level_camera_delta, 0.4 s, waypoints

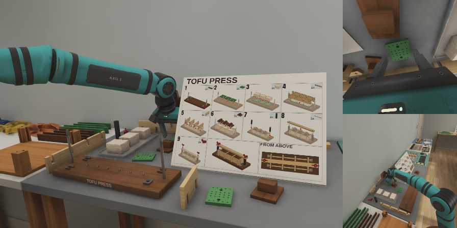R -12 305 979, 14 94 32, -91 -1 41, 69. Base. Camera 1185, -2 22 98, 100 7 0

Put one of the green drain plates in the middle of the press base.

R500514500500500500500 B500500500
